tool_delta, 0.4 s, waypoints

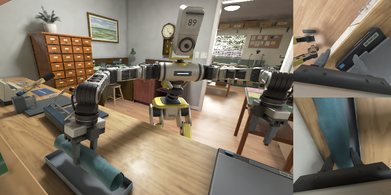R -190 336 347, -10 98 -15, 55 18 81, 46. L 452 291 443, 0 100 0, -9 0 -100, 72. Base. Camera 1224, 1 34 94, 100 -4 0

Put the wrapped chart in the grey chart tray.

R513482508499501500497 L500500500500500500500 B500500500
